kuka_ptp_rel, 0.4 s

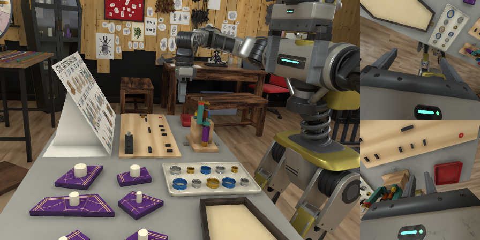R joints 114 72 -110 127 -82 88 -115, 338 -279 135, 0 1 -100, -19 -98 -1, 23. L joints 131 60 -95 114 123 -110 59, 328 252 319, 0 0 -100, 0 -100 0, 110. Torso joints 400. Base. Camera 728 706 383, -35 -89 -30, -94 35 7

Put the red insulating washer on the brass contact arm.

R: PTP_REL {A1 -5.36, A2 9.12, A3 -1.82, A4 -9.00, A5 -6.30, A6 -2.59, A7 -17.55}
